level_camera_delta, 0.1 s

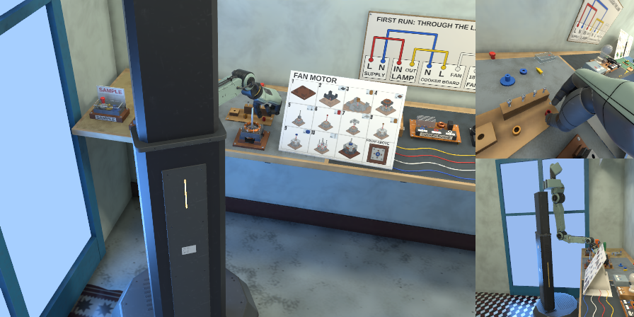R 121 1138 1906, -6 96 26, 93 -4 37, 12, tips 19 35 149, 20 78 150, 8 53 89, -13 48 79. Base. Camera 1183, 1 58 81, 100 -1 0

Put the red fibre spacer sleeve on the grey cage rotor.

R499506502500500500501t500500500i500500500m500500499r500500500 B500500500
